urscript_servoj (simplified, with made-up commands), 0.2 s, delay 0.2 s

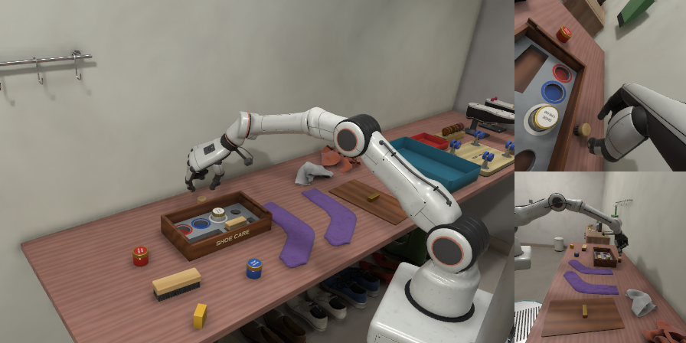R joints 13 55 54 23 49 -100, 895 -110 92, 23 -23 -95, 69 73 -1, 29, tips 21 31 176, 22 102 178, 9 61 105, -14 57 94, -31 55 84. Torso joints 486. Camera 62 1028 871, 43 -79 -45, -86 -51 7
servoj([0.2288, 0.9644, 0.9391, 0.3951, 0.8470, -1.7380])
rq_move(201)
set_thumb([0.021, 0.031, 0.176])
set_index([0.022, 0.102, 0.178])
set_middle([0.009, 0.061, 0.105])
set_ring([-0.014, 0.057, 0.094])
set_little([-0.031, 0.055, 0.084])
set_torso([0.486])

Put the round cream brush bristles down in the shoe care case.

servoj([0.2250, 0.9645, 0.9634, 0.4188, 0.8000, -1.7414])
set_index([0.022, 0.101, 0.178])
set_ring([-0.014, 0.056, 0.093])
set_little([-0.030, 0.055, 0.083])
